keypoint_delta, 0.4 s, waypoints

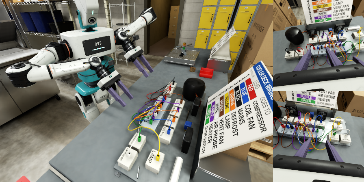R -62 427 554, 63 70 -35, -49 0 -87, 60. L 65 347 721, 61 72 -33, -47 0 -88, 60. Base. Camera 599, -2 55 83, 100 3 0

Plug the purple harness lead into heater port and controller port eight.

done
